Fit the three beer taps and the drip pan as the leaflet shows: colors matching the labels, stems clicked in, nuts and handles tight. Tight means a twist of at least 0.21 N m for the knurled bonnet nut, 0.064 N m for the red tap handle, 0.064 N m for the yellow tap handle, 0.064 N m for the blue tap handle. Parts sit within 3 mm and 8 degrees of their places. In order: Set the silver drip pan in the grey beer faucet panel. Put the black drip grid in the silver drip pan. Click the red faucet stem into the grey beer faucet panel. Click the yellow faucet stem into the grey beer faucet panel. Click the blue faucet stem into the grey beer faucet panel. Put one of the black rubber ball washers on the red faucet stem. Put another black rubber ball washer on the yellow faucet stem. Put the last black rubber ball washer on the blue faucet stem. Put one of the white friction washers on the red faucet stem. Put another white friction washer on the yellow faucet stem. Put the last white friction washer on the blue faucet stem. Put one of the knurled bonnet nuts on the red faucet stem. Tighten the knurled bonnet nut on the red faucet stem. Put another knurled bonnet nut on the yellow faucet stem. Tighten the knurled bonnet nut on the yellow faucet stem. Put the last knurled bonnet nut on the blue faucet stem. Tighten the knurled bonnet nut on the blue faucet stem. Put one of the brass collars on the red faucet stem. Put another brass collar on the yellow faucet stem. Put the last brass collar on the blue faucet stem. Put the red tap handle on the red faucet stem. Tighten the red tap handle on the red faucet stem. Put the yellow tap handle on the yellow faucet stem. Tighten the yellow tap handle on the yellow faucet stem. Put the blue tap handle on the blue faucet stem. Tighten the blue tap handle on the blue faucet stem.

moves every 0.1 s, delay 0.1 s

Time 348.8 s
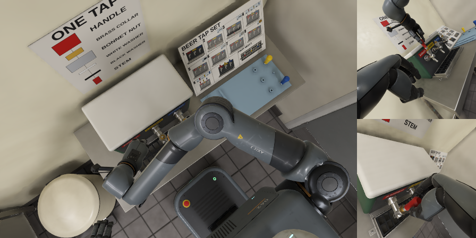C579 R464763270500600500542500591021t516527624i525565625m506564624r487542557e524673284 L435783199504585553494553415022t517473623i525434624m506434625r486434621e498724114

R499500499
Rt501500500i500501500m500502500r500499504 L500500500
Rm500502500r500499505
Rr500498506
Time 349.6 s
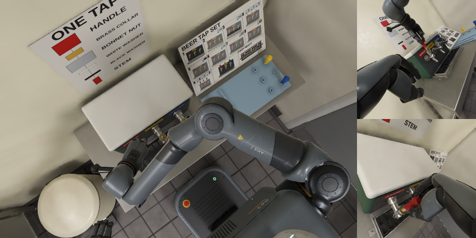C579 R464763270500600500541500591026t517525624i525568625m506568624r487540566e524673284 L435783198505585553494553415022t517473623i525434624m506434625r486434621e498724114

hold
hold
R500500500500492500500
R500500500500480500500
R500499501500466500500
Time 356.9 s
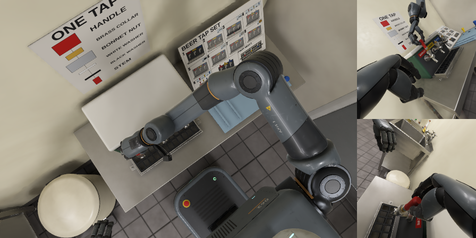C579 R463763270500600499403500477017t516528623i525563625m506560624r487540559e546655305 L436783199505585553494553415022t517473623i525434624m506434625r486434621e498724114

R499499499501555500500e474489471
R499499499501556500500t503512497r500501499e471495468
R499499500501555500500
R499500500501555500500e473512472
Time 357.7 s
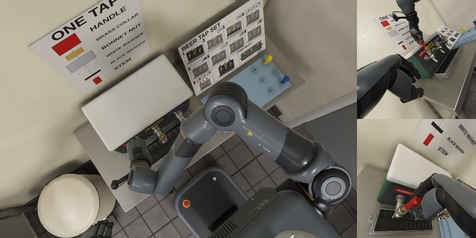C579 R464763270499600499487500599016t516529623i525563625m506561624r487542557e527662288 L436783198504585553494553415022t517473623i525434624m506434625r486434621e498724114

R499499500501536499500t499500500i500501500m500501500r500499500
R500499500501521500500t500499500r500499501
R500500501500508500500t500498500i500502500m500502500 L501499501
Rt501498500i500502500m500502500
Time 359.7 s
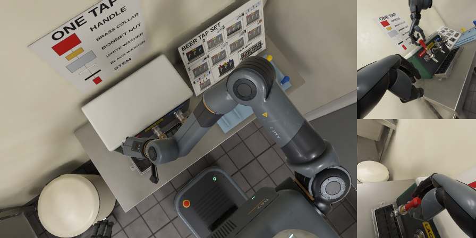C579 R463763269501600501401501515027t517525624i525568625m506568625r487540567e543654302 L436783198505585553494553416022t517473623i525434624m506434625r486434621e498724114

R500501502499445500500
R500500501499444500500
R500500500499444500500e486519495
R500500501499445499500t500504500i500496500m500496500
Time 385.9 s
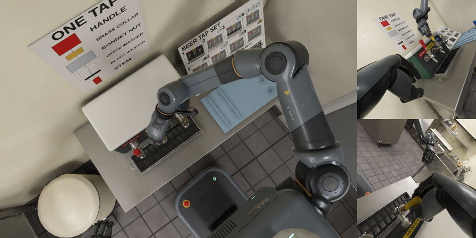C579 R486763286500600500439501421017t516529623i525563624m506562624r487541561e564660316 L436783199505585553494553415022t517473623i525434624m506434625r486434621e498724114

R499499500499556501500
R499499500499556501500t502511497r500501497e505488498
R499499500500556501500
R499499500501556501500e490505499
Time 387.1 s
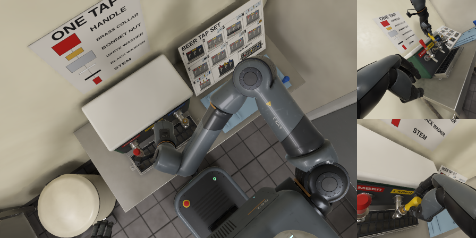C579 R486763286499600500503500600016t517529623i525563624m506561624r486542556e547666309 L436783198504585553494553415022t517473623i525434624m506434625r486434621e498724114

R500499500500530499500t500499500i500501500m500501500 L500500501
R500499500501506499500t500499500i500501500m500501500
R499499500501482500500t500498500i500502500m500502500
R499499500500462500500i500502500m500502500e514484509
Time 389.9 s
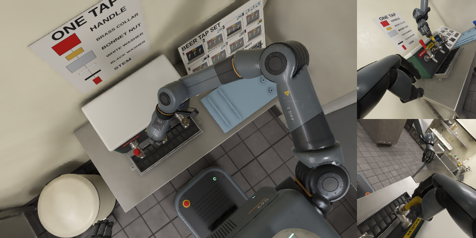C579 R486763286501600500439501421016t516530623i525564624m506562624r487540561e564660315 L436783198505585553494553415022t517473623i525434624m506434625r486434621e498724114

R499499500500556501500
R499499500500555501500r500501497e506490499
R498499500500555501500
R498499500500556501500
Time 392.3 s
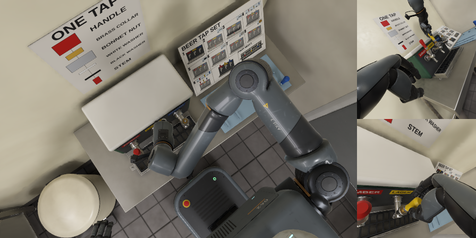C579 R486763286500600500493500600026t517525623i525567624m506568625r487541562e545666307 L435783198505585553494553416022t517473623i525434624m506434625r486434621e498724114

R501499500500444500500r500500504
R500500500500444501500e537484515
R500500500500444501500
R501500500500444500500
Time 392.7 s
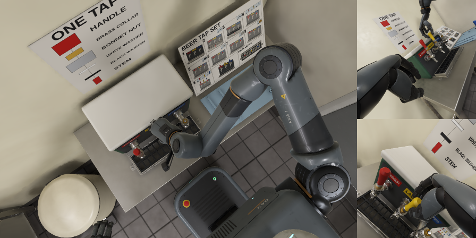C579 R486763285500600501421500561026t517525624i525568624m506568625r487540566e559658313 L435783198505585553494553415022t517473623i525434624m506434625r486434621e498724114

R501500500499444500500e528494507
R501500501499444500500
R500500501500445499500
R500500501500445499500
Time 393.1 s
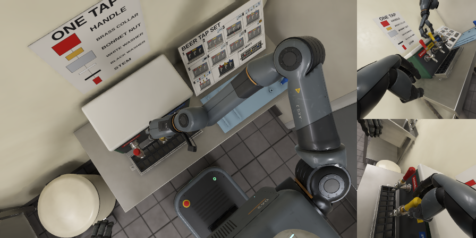C579 R486763285500600501402500482026t517525624i525568624m506568625r487540566e570655316 L436783198504585553494553415022t517473623i525434624m506434625r486434621e498724114

R499500501499444499500
R500500501499444499500
R500500501499445499500t500505500i500496500m500495500
R499500500499445499500t500506500
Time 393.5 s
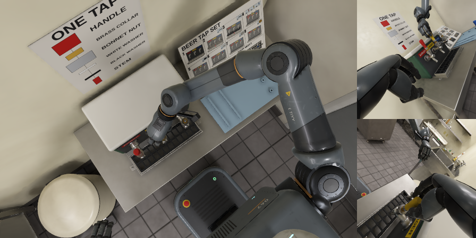C579 R486763285500600501448501415026t517525624i525568624m506568625r487540566e564657315 L435783198504585553494553415022t517473623i525434624m506434625r486434621e498724114

R499499500500449499500t500506500i500496500m500495500
R499499499500460499500t500502500i500501500m500499500e473515488
R499499499500477499500t500506498i500498500m500498499
R499499499500502500500t501511497i500496499m500496498r500500497
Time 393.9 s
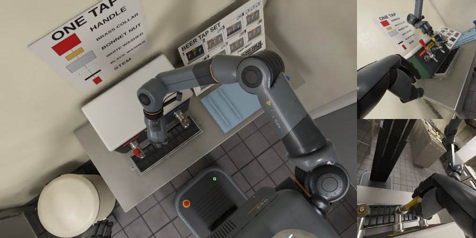C579 R486763285500600500512500401019t517529624i525565625m506564625r487540566e551664310 L435783198505585553494553415022t517473623i525434624m506434625r486434621e498724114

R499499499500525500500t501514495i500494498m500494497
R500499499499542500500t501513496r500500497
R500499499499552501500t501514496i500494498m500494498r500500497
R499498499500555501500r500500497
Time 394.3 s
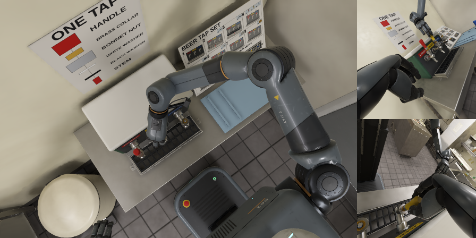C579 R486763286500600500469500405016t517530623i525564624m506562624r487540563e557663313 L436783199505585553494553415022t517473623i525434624m506434625r486434621e498724114

R499498499500555501500r500500497
R498498499500555501500r500500497
R498498499500556501500
R498498500500556501500r500501498
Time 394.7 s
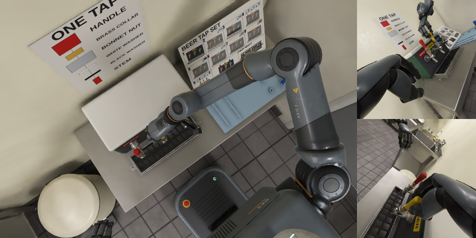C579 R486763285501600500409501459016t517530624i525563624m506562624r487540559e569657316 L436783198505585553494553415022t517473623i525434624m506434625r486434621e498724114

R498498500500555501500e495499498
R498498500500555501500e491514501
R498498501501556500500i500495499r500501499
R498498501501556500500
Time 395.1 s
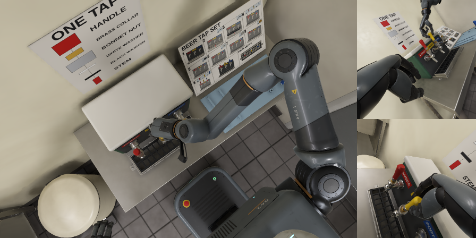C579 R486763285500600499409501540016t517530624i525563624m506562624r487541558e568657316 L436783198504585553494553415022t517473623i525434624m506434625r486434621e498724114

R498498501501555500500e463513487
R499499501501555500500
R499499501501556500500e465518484 L500500501
R500498502501556500500
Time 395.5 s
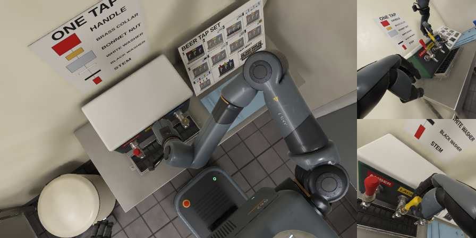C579 R486763285500600499468501595016t517530624i525563624m506562624r487542557e554664312 L435783198504585553494553415022t517473623i525434624m506434625r486434621e498724114

R500499501501551500500t501509498i500497499m500497499e474519485
R500499501501541499500t500502500i500499500m500499500
R500498501500523499500t500499500i500501500m500501500
R501499500500498500500t500499500i500502500m500502500
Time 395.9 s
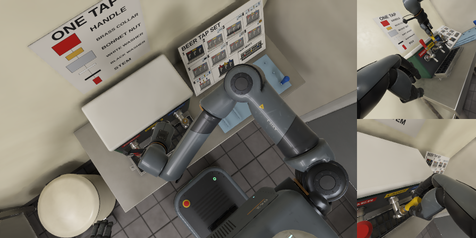C579 R486763286500600500535500594018t517528624i525563624m506562625r487542557e543672306 L435783198505585553494553415022t517473623i525434624m506434625r486434621e498724114

R500499500500475500500t500499500i500503500m500502500
R500499501500458500500t500498500i500503500m500503500e517480510
R500500500500448500500t500498499m500503500 L501499500
R500500499500444500500e530479515 L500499499
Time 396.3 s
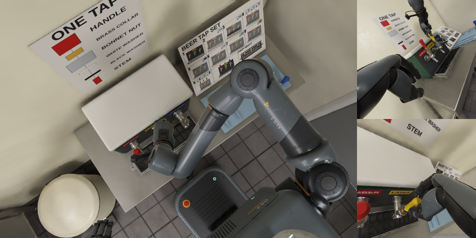C579 R486763286500600500493500600024t517525624i525567624m506565625r487542557e546668308 L435783199505585553494553416022t517473623i525434624m506434625r486434621e498724114

R500500499500443500500
R500500499500444500500m500501500r500500501e537483515
R501500499500444500500
R501500499499443500500e536489510
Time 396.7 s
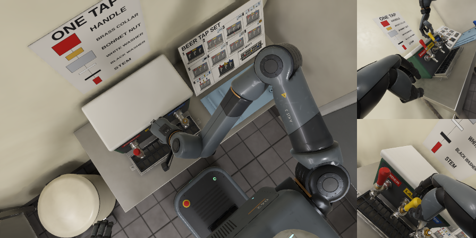C579 R486763286500600501422500562026t517525623i525567624m506567625r487542557e560660314 L435783198505585553494553415022t517473623i525434624m506434625r486434621e498724114

R501501500499443500500
R501500500500444500500r500499502
R501500500500444500500r500499504 L500500500
R500500500499443499500i500501500r500499505
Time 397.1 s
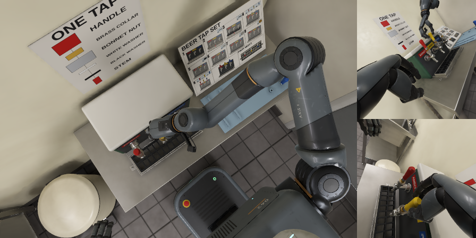C579 R486763285500600501401500483026t517525623i525567624m506568625r487542559e571657317 L436783198504585553494553415022t517473623i525434624m506434625r486434621e498724114

R500500500499443499500r500499505e480503495
R500500500499444499500r500499504
R501501501500444499500t500504500i500496500m500495500r500499504
R501500500500444499500e467518490
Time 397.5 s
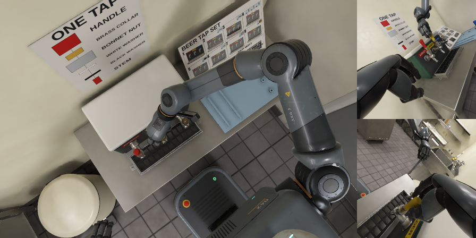C579 R486763285500600501447500415026t517525623i525568624m506567625r487540565e564657315 L435783198504585553494553415022t517473623i525434624m506434625r486434621e498724114

R501500500500448499500t500504500i500496500m500495500r500500501
R500500500500459499500t500499500i500501500m500499500
R500500499500476499500t500503499i500498499m500499499
R501500499500501499500t500509498i500495499m500497498r500500497
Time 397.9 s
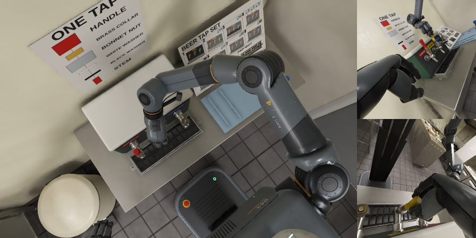C579 R486763285499600500512500401020t517527623i525565625m506563625r487540567e551664310 L435783198504585553494553415022t517473623i525434624m506434625r486434621e498724114

R501500500500524499500t501512497i500494499m500495498
R501499500499542500500r500500497
R501499500499552501500t502512497i500494498m500496499r500500497
R501499499500555501500r500500497
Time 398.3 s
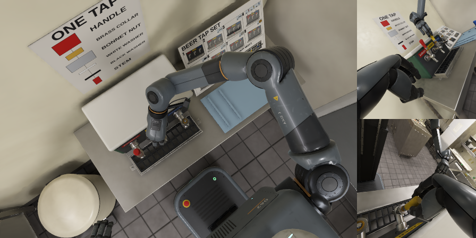C579 R486763286500600500470500405017t516529623i525564625m506561624r487540563e556662313 L435783199505585553494553415022t517473623i525434624m506434625r486434621e498724114

R500499499500555501500m500495498r500500497
R499499499500555501500r500500497
R500499499500556501500
R500499499500556501500m500496499r500501498e505495500
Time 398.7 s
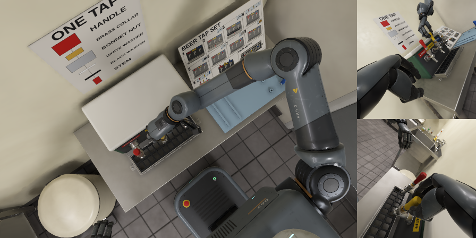C579 R486763286500600500409500459016t517529623i525563624m506560624r487540559e569657316 L436783199505585553494553415022t517473623i525434624m506434625r486434621e498724114

R499499499500555501500
R499499499500555500500e483503496
R499499499500556500500t502512497r500501499
R498499499501556500500e466508490
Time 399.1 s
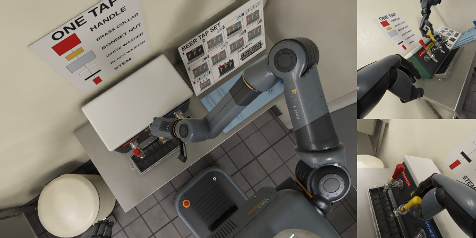C579 R486763286500600499408501540016t516529623i525563624m506560624r487541558e567656316 L436783198504585553494553415022t517473623i525434624m506434625r486434621e498724114

R498499499501555500500e460510485
R498499499501555500500m500496498r500501499
R498499500501556500500e464519483
R499499500501555500500
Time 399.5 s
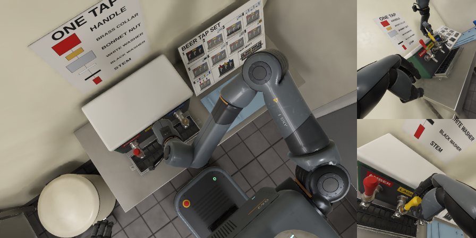C579 R486763286500600499469501595016t516529623i525563624m506560624r486542557e553662311 L436783198504585553494553415022t517473623i525434624m506434625r486434621e498724114

R499499500501551500500t502508498i500497499m500498499e475519485
R499499500500541500500t500501500i500499500m500499500
R499499500500528500500t500499500i500501500m500501500 L501500501
R499499500500513499500t500499500i500502500m500502500
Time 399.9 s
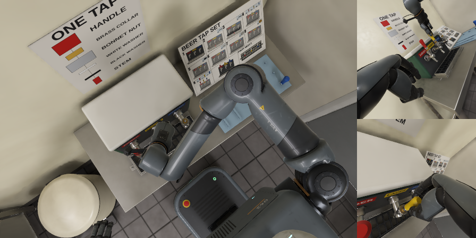C579 R486763286500600500535500594018t516528623i525564624m506561624r486543557e543670306 L435783198505585553494553415022t517473623i525434624m506434625r486434621e498724114

Rt500498500i500502500m500502500
R500500500500500500500i500503500m500502500
Ri500501500
R499500500m500503500r500499502
R499500500500496500500t501500500i500501500m500504500r500499505 L500499500
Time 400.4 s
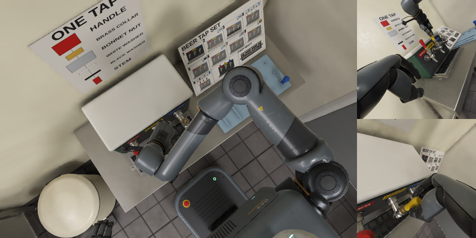C579 R486763286500600500542500591023t516526623i525567624m506564624r486543557e541671305 L436783198505585553494553415022t517473623i525434624m506434625r486434621e498724114

R500500500500485500500r500499505
R500499500500471500500r500499506e509486506
R500499500500458500500m500501500r500499505
R501500500500449500500r500499504e523479513
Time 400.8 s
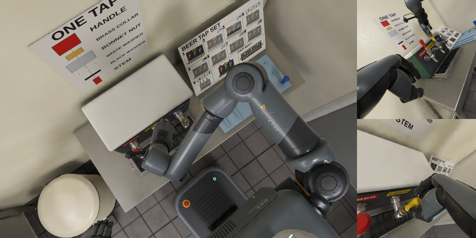C579 R485763286500600500512500599025t517526623i525568624m506567624r487541563e543668306 L435783198505585553494553415022t517473623i525434624m506434625r486434621e498724114

R501500500500445500500 L500500500
R500499500500444500500r500500501e534481515
R500500500500444500500
R501500500499444500500e539488514
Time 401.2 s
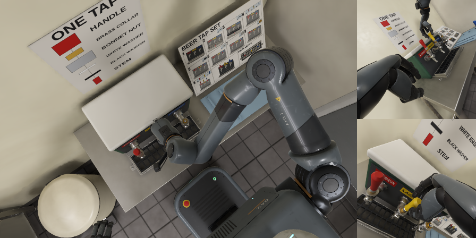C579 R485763286501600501435500576026t517525623i525568624m506568624r487540566e555660312 L435783198505585553494553416022t517473623i525434624m506434625r486434621e498724114

R501500500499444500500e535490511
R501500501499444500500
R501500501499444500500
R500500501499445500500
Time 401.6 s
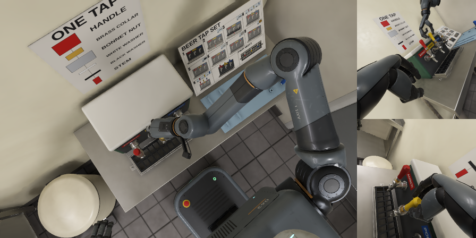C579 R486763285501600501400501503026t517525623i525568624m506568624r487540566e569656316 L436783198504585553494553415022t517473623i525434624m506434625r486434621e498724114

R500501501499445500500
R500500501499444500500e485509498
R500500500499444499500
R500500501500445499500t500504500i500497500m500496500
